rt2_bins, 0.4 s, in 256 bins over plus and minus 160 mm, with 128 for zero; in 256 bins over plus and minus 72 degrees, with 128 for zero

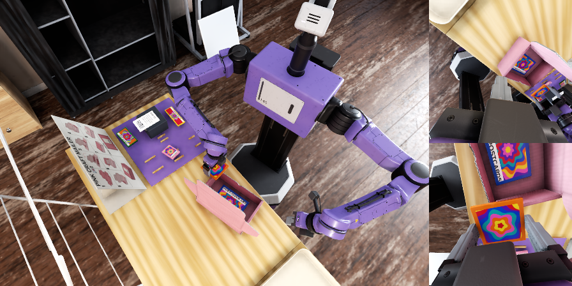R 447 -73 939, -1 -1 -100, 100 -4 -1, 89. L 471 303 1013, 2 -43 -90, 46 -80 39, 0. Base. Camera 841 223 2000, -39 -30 -87, -63 77 2

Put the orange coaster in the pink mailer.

0 156 197 112 129 128 133 35 128 128 128 128 128 128 255 128 128 128
